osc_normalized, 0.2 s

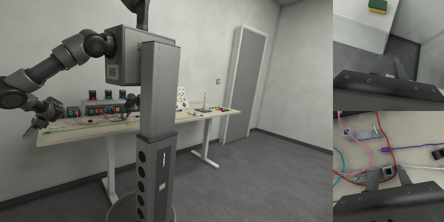R 476 -147 32, 55 -3 -84, -5 -100 0, 46. L 359 514 53, 6 63 -78, 100 -9 0, 29. Base. Camera -709 565 429, 67 -70 -23, -71 -70 6

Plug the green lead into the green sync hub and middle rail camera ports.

[0.001, 0.001, -0.002, 0.000, 0.000, 0.000, 0.90, 0.000, 0.000, 0.000, 0.000, 0.000, 0.000, 0.48, 0.000, 0.000, 0.000]
